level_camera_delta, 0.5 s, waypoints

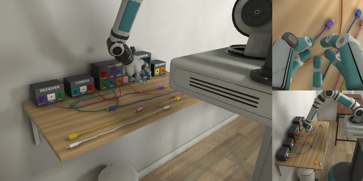R 45 335 997, 51 72 47, 48 22 -85, 26, tips 0 -21 146, 20 -6 146, 12 17 146, -13 17 147, -20 -6 147. Base. Camera 1336, 0 38 93, 100 -1 0

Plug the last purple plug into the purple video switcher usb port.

R557531528501529498501t500500500i500500500m500500500r500500500l500500500 B500500500
